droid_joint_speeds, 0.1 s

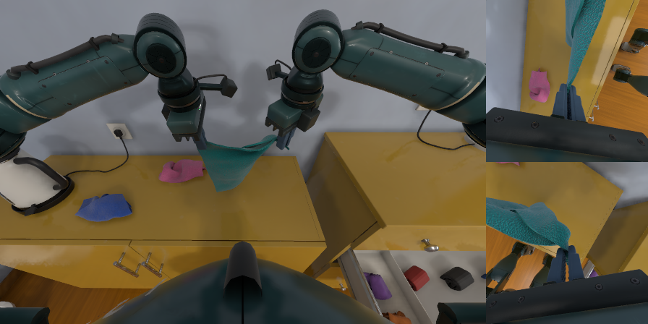R joints 100 34 -79 109 92 -99 35, 437 -100 561, 21 2 -98, 64 -76 13, 7. L joints 97 35 -75 112 89 -100 -13, 436 101 559, 25 -5 -97, -97 -1 -25, 3. Torso joints 428. Base. Head 0 43. Camera 112 0 798, 73 0 -68, 0 -100 0

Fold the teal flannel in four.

[0.00, -0.03, 0.00, -0.08, 0.08, -0.07, 0.56, 0.94, 0.00, 0.02, 0.00, 0.01, 0.00, 0.00, -0.01, 1.00, 0.000, 0.000, 0.000, 0.00, 0.00, 0.00]
